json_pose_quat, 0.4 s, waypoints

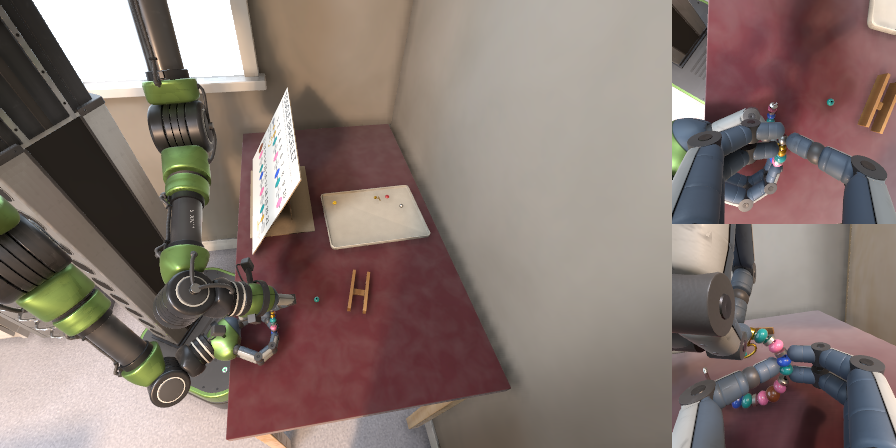R 432 -100 40, 88 48 -1, 47 -88 -5, 6, tips 0 -12 129, 12 12 131, -12 11 130. L 405 -69 79, 4 33 -94, 86 48 20, 4, tips 0 11 129, 12 -8 129, -12 -12 131. Base. Camera 625 -303 732, -20 61 -77, 94 35 2
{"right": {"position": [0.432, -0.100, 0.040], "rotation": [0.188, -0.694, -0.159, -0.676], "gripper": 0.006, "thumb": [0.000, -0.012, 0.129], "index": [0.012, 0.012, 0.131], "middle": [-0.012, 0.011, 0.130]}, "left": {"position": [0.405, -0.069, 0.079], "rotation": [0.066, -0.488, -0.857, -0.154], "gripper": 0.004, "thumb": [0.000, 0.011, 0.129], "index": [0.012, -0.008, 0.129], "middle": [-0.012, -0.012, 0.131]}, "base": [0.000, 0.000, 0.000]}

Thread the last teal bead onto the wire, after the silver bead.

{"right": {"rotation": [0.187, -0.695, -0.159, -0.676], "gripper": 0.000, "thumb": [0.000, -0.009, 0.127], "index": [0.012, 0.008, 0.129], "middle": [-0.012, 0.008, 0.128]}, "left": {"gripper": 0.017, "thumb": [0.000, 0.018, 0.129], "index": [0.012, -0.016, 0.131], "middle": [-0.012, -0.017, 0.131]}}
